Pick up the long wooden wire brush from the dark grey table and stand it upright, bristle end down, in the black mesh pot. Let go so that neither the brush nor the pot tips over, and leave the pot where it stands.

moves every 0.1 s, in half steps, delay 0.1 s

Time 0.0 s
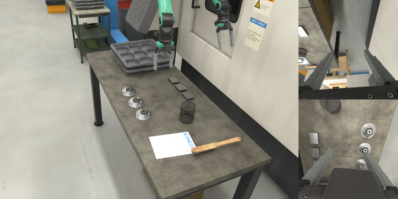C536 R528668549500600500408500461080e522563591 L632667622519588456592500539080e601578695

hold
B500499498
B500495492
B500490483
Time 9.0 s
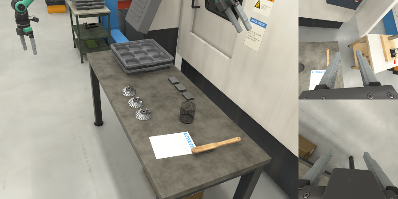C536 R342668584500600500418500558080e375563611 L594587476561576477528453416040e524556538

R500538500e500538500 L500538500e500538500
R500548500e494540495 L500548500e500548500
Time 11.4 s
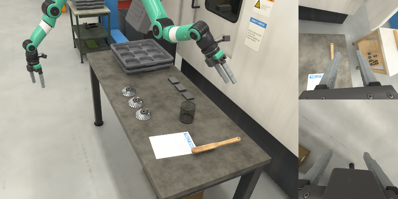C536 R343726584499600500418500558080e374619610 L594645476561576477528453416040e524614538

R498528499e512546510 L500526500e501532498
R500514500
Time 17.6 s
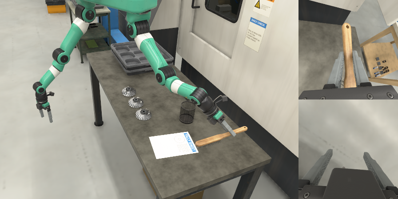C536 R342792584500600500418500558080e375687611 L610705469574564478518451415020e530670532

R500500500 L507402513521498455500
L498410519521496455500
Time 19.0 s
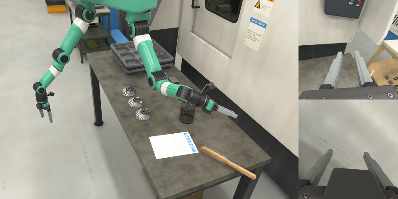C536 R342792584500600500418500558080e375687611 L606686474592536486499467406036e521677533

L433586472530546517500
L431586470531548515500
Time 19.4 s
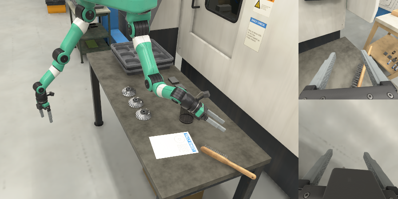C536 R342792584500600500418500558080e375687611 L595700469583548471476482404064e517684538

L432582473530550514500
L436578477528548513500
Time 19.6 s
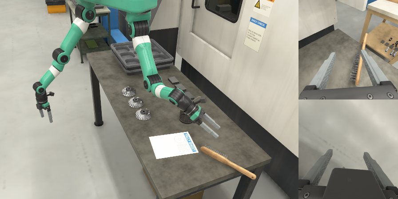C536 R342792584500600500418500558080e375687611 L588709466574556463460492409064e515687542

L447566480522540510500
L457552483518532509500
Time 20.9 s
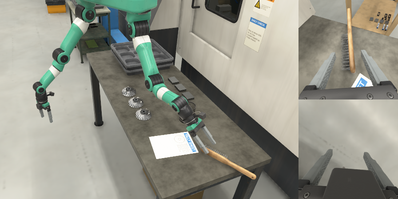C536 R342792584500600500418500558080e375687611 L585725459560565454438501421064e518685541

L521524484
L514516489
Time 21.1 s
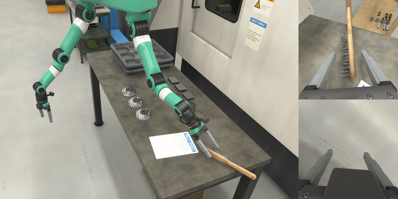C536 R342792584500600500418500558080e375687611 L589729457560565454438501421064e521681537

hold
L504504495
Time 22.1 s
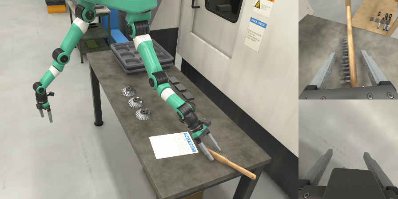C536 R342792584500600500418500558080e375687611 L590730455560565453438501422056e523679536

L500500500500500500460
hold
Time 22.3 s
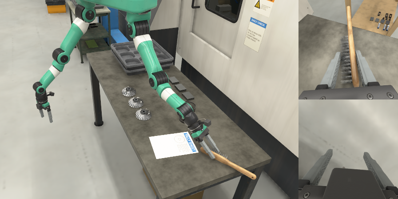C536 R342792584500600500418500558080e375687611 L590730456560565453438501422036e523679536

L499494507500496500500
L498482519500488500500
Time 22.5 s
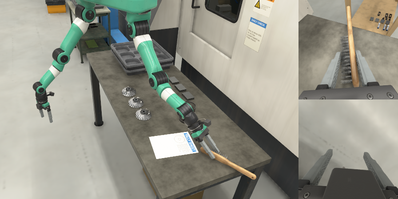C536 R342792584500600500418500558080e375687611 L590730456560565453438501422036e523679536

L496474533500476500500
L494472549500464500500
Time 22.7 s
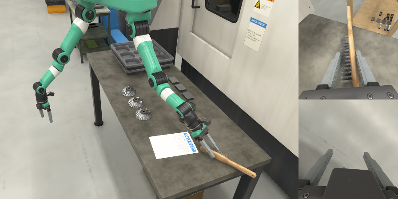C536 R342792584500600500418500558080e375687611 L590728458562565457442501418036e521681537

L491478562500454500500
L489484568500450500500
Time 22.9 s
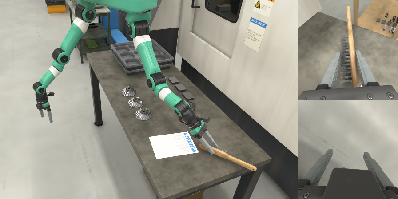C536 R342792584500600500418500558080e375687611 L589726463566566465453500412036e519683538

L489488571500448500500
L489492571500448500500
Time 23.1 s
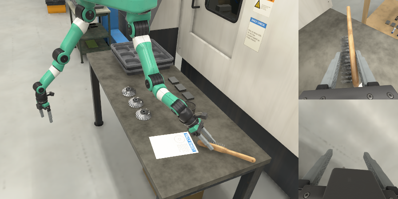C536 R342792584500600500418500558080e375687611 L588726467570566472463500407036e518684538

L489494571501448498500
L486500571501448498500
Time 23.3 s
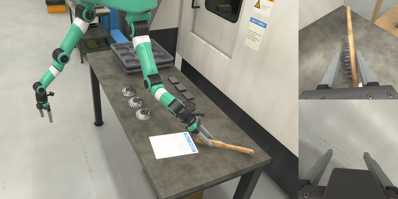C536 R342792584500600500418500558080e375687611 L587725475574566485480500402036e515684538

L486502571501448498500
L486504571500448500500
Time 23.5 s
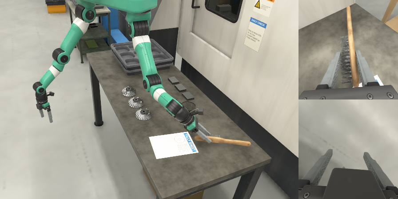C536 R342792584500600500418500558080e375687611 L586725479575566494491500400036e515684538

L485506573500448500500
L483510571500448500500
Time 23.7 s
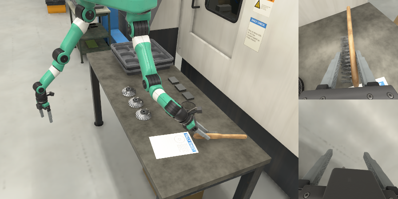C536 R342792584500600500418500558080e375687611 L585726487575566508510500401036e514684537

L483514566501452498500
L485518557501458498500
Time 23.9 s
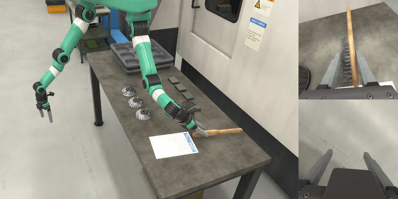C536 R342792584500600500418500558080e375687611 L583727493573566519525500403036e514683536

L488520544500468500500
L493520528500480500500
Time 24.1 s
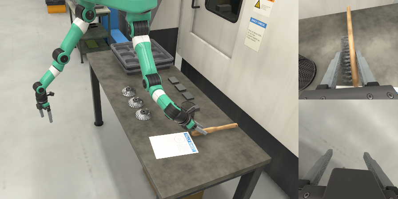C536 R342792584500600500418500558080e375687611 L582728497571565527535500406036e514682535

L497514516500490500500
hold
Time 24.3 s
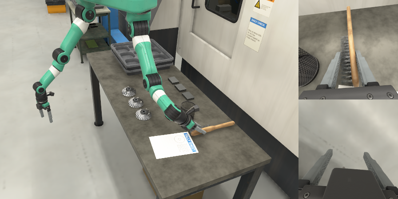C536 R342792584500600500418500558080e375687611 L582730498570565529539500408036e515681534

hold
hold
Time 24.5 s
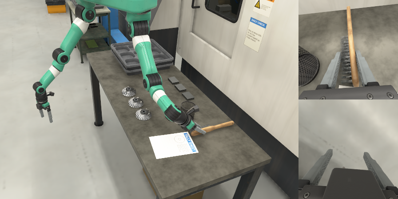C536 R342792584500600500418500558080e375687611 L582730499569566530539500408036e515681534

hold
L501500498500500500520
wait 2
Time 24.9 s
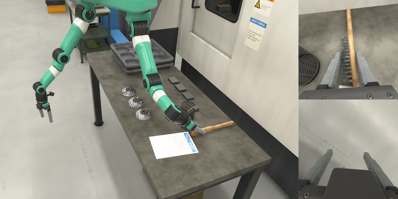C536 R342792584500600500418500558080e375687611 L582730499569566530539500408036e515681534

L500500500
hold
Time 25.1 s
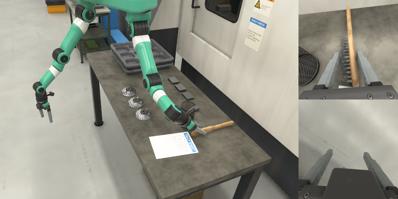C536 R342792584500600500418500558080e375687611 L582730499569566530539500408050e515681534

hold
L500492500499500502500
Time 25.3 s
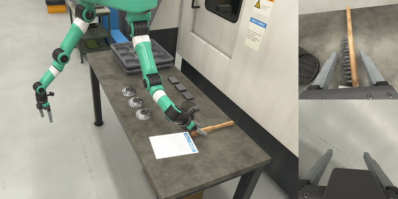C536 R342792584500600500418500558080e375687611 L582730499569566530539500408056e515681534

L504478501499500504500
L516464505494500513500
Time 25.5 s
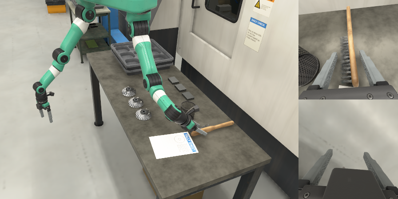C536 R342792584500600500418500558080e375687611 L582730499569566529539500408056e515681534

L532454511490500525500
L549454516485498534500
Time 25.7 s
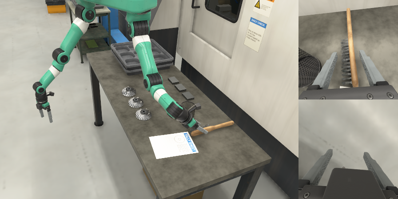C536 R342792584500600500418500558080e375687611 L584726499565571528539500408056e517681535

L562460519483498540500
L570470521484498541500
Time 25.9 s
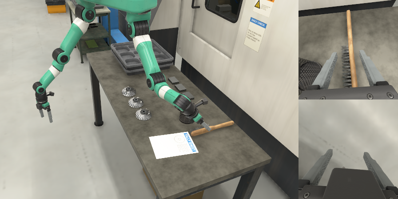C536 R342792584500600500418500558080e375687611 L588722501556579525540501408056e523679536

L577480519484500539500
L576490515488500531500
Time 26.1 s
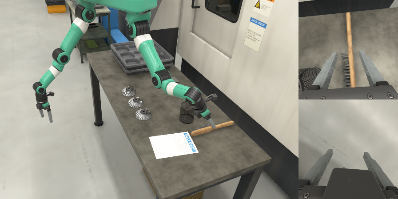C536 R342792584500600500418500558080e375687611 L595720503546586521540501408056e530674536

L566498510491500521500
L546500506
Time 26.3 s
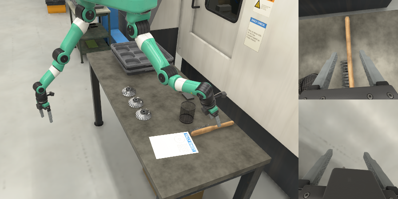C536 R342792584500600500418500558080e375687611 L600720504541589519540501408056e534671536

L524502502
hold
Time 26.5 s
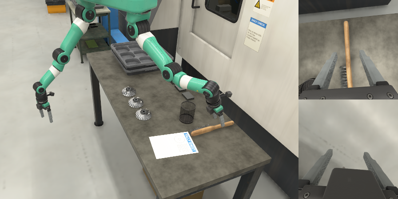C536 R342792584500600500418500558080e375687611 L604720504538591518540502408056e539666536

hold
L500500500
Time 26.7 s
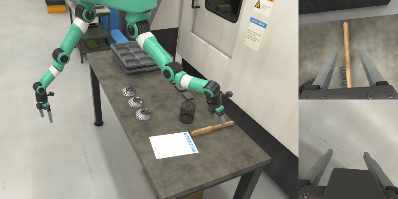C536 R342792584500600500418500558080e375687611 L604720504538591518540501408056e540665536

hold
hold
L509522505497500500484
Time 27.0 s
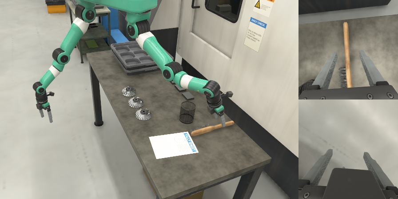C536 R342792584500600500418500558080e375687611 L604720504538591518540501408056e539665536

L517542508
L523556513
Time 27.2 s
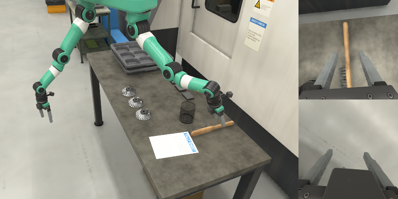C536 R342792584500600500418500558080e375687611 L605723505538591517540501408040e540665537

L521552512
L517540508
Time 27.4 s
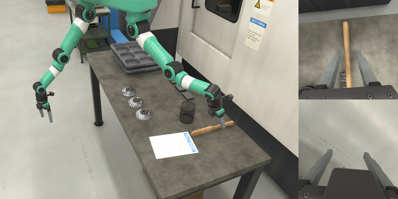C536 R342792584500600500418500558080e375687611 L607728506538591517540501408040e541664537

L512528504
hold
